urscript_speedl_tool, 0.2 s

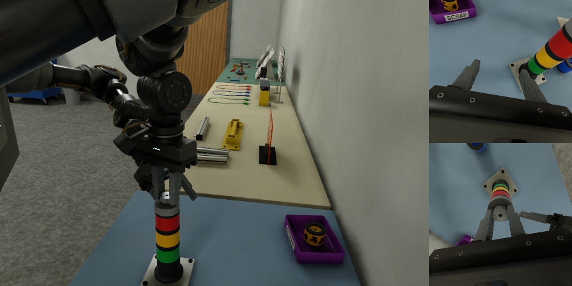R -82 325 527, 0 100 0, -85 0 53, 26. L -67 419 648, 63 59 -51, -63 0 -78, 74. Base. Camera 528, 1 37 93, 100 -4 0

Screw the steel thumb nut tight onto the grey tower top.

speedl(in_tool([0.001, 0.000, 0.002, 0.00, 0.00, 1.99]), a=5) # right
rq_move(254) # right
speedl(in_tool([0.000, 0.000, 0.000, 0.00, 0.00, 0.00]), a=5) # left
rq_move(83) # left
set_base([0.000, 0.000, 0.00])
